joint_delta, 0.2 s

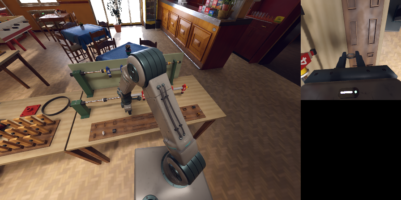R joints -31 35 3 111 -3 34 119, 455 265 105, 0 0 -100, -99 -13 0, 28. Torso joints 536. Base. Camera 1 144 764, 65 -6 -76, -9 -100 0

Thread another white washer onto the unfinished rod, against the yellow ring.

R562483499534498485440472 B500500500
